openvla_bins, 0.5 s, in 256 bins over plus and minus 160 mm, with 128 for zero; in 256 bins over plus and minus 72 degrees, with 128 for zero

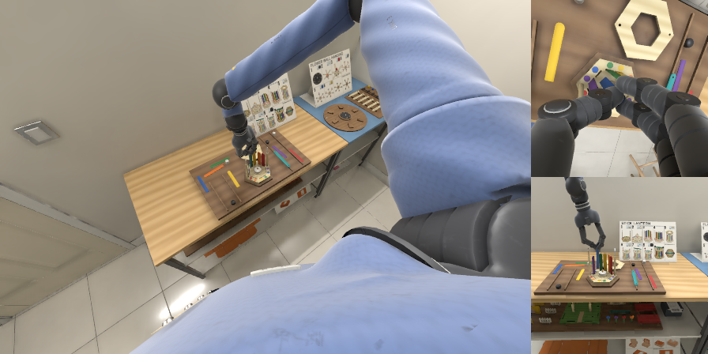R -84 -127 911, 9 32 94, 65 -73 19, 0, tips 0 -6 175, 15 5 176, -15 6 178. Base. Head -20 55. Camera 878, 0 -57 -82

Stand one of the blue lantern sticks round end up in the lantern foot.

123 135 137 128 126 125 0 128 128 128 128 128 128 128 128 128 128 128 128 128 128
